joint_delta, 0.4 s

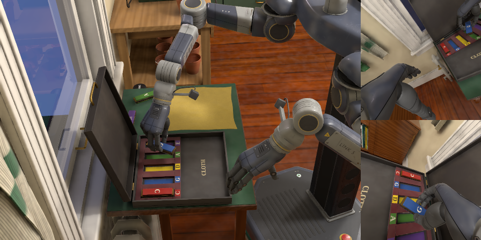R joints 31 92 -99 82 88 -44 11, 576 -48 81, 0 0 -100, 73 68 0, 20, tips 15 30 124, 23 65 125, 6 65 125, -10 43 56, -22 42 51. L joints 79 79 -59 118 79 -88 23, 421 295 205, 0 0 -100, -98 18 0, 96, tips 15 12 123, 21 -106 124, 4 -106 125, -13 -107 122, -28 -104 102. Torso joints 437. Base. Camera 796 981 1092, -21 -73 -66, -94 32 -6

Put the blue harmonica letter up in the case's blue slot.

R381451564317634434191485t501514496i499494498m500493498r500500500l501499501 L500500501500501500500500 B500500500
